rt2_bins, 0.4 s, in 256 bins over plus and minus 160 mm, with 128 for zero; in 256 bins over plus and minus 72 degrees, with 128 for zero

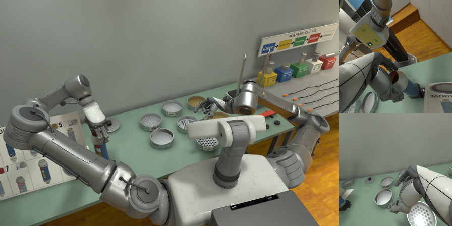R 503 -99 983, 5 74 -67, 100 -7 1, 36, tips 13 15 134, 16 87 135, 7 47 80, -11 43 71. L 506 360 958, 0 1 -100, 87 50 1, 66, tips 12 -10 134, 26 -91 136, 7 -92 135, -11 -44 71. Base. Camera -304 260 1711, 75 -20 -63, -26 -97 1

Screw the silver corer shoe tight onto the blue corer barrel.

0 128 128 128 128 128 128 167 128 128 128 128 128 128 128 128 128 128 128 128 128 128 128 128 128 209 93 128 128 128 128 128 128 128 128 128 128 128 128 128 128 128
